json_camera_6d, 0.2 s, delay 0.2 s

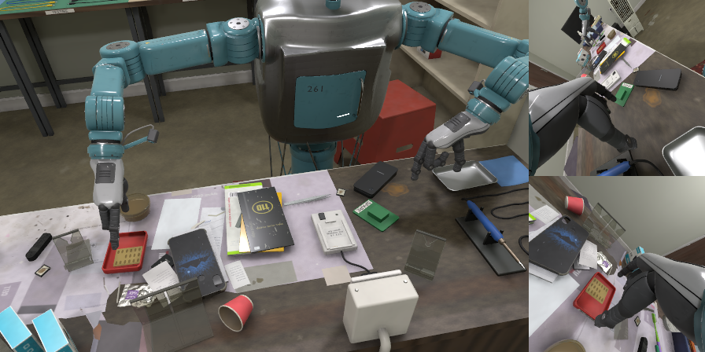R -291 98 799, -5 79 61, 8 61 -79, 61, tips 15 -5 124, 15 99 125, 6 44 74. L 371 -12 853, 6 80 59, 97 -19 16, 57, tips 13 2 124, 15 -97 125, 6 -43 74. Base. Camera 646, -5 -77 -63
{"right": {"position": [-0.291, 0.098, 0.799], "rotation": [0.996, -0.011, 0.089, 0.077, 0.610, -0.788], "gripper": 0.061, "thumb": [0.015, -0.005, 0.124], "index": [0.015, 0.099, 0.125], "middle": [0.006, 0.044, 0.074]}, "left": {"position": [0.371, -0.012, 0.853], "rotation": [-0.240, -0.563, 0.791, 0.969, -0.189, 0.159], "gripper": 0.057, "thumb": [0.013, 0.002, 0.124], "index": [0.015, -0.097, 0.125], "middle": [0.006, -0.043, 0.074]}, "base": [0.000, 0.000, 0.000]}

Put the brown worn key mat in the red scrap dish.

{"right": {"position": [-0.280, 0.023, 0.800], "rotation": [0.996, -0.013, 0.089, 0.078, 0.612, -0.787], "gripper": 0.066, "thumb": [0.015, -0.009, 0.124], "index": [0.015, 0.102, 0.125], "middle": [0.006, 0.044, 0.074]}, "left": {"position": [0.367, -0.055, 0.839], "rotation": [-0.240, -0.564, 0.790, 0.969, -0.189, 0.160], "gripper": 0.066, "thumb": [0.015, 0.008, 0.124], "index": [0.015, -0.102, 0.125], "middle": [0.006, -0.043, 0.074]}, "base": [0.000, 0.000, 0.000]}
